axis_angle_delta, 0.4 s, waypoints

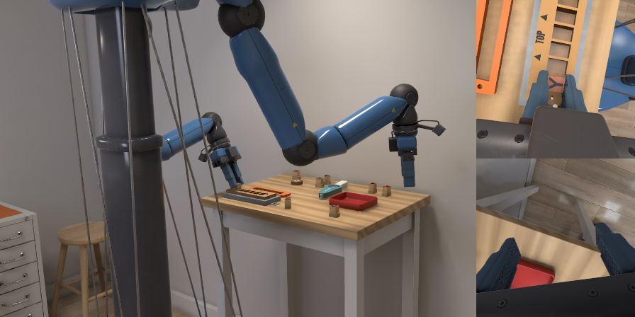R 479 -456 116, 9 -3 -100, -87 -49 -7, 94. L 369 99 48, 0 -47 -88, -100 0 0, 20. Base. Camera -938 -1134 475, 72 67 -19, 68 -74 -4

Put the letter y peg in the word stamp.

left position: 0.0 0.0 -0.1; rotation: -0.86 -0.45 0.23 0.1; gripper: 3.7
base: 0.0 0.0 0.0
